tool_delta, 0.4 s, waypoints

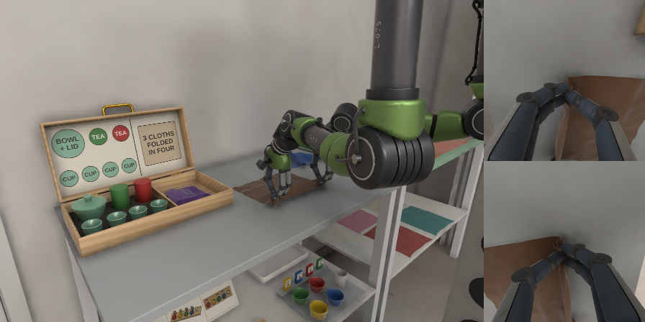R 273 406 987, 0 100 0, 59 0 -81, 0, tips 0 -7 145, 12 4 147, -12 5 147. L 101 400 855, 0 100 0, -63 0 77, 0, tips 0 9 146, 12 -2 145, -12 -4 148. Base. Camera 1290, 0 32 95, 100 1 0

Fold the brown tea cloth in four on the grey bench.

R500473513501500500500t500524487i500482490m500481490 L500529518500500501500t500475486i500515491m500521488 B500500500
